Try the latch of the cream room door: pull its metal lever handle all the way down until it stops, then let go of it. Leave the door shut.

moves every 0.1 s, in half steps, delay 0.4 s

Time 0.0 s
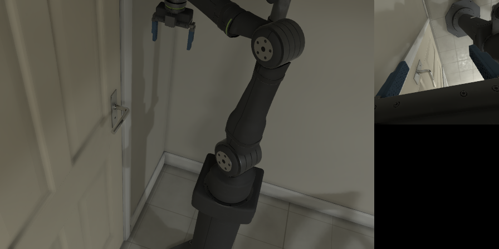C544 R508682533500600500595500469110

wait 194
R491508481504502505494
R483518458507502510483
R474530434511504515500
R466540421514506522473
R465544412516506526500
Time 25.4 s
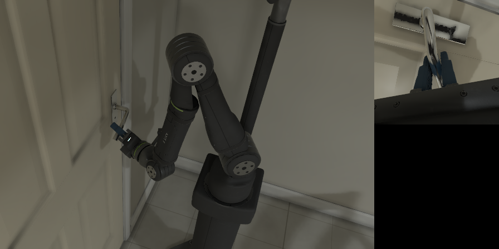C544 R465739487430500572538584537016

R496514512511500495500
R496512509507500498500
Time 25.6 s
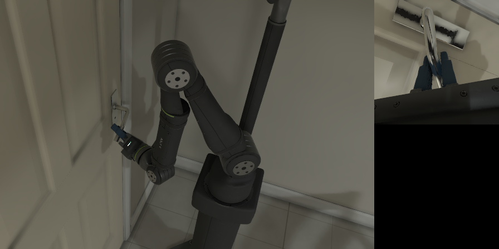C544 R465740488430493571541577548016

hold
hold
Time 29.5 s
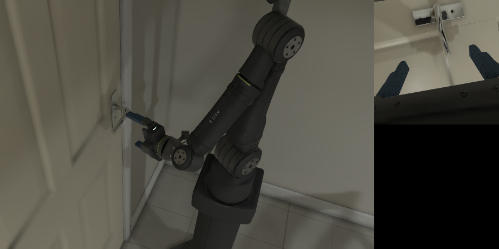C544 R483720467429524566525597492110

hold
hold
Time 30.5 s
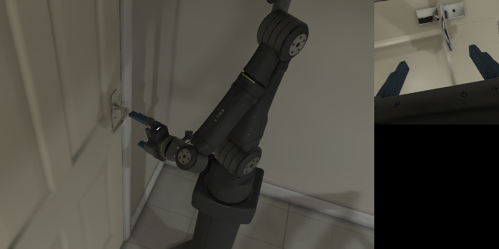C544 R484718466429523566525597492110

hold
hold
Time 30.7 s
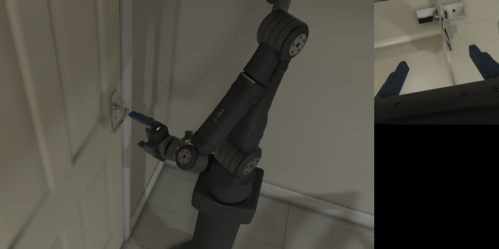C544 R484718466429523566525597492110

hold
hold
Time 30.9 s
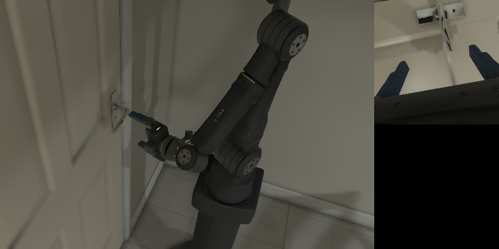C544 R484718466429523566525597492110

hold
hold
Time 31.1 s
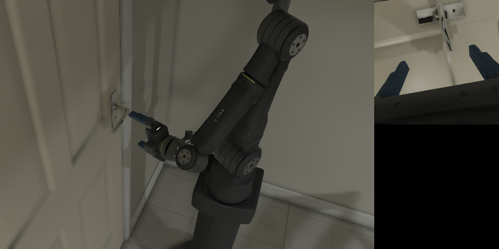C544 R484718466429523566525597492110

hold
hold
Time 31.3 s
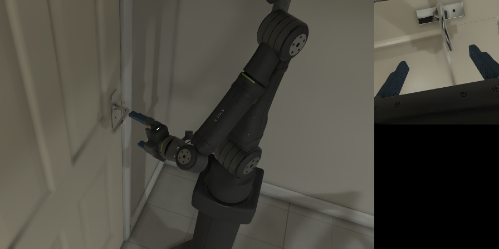C544 R484718466429523566525597492110

hold
hold
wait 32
done
